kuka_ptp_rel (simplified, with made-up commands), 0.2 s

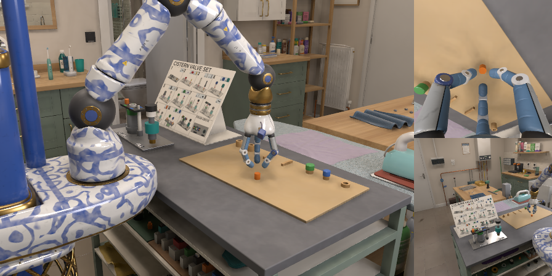R joints 23 31 7 106 -5 44 -125, 493 -135 64, 0 0 -100, -37 93 0, 28, tips 0 -22 147, 19 11 146, -19 11 146. Torso joints 585. Base. Camera -250 -947 503, 54 78 -32, 82 -57 0

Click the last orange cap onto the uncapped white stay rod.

PTP_REL {A1 -0.02, A2 0.41, A3 -0.02, A4 0.10, A5 -0.10, A6 -0.51, A7 0.08}
GRIP(27.3)
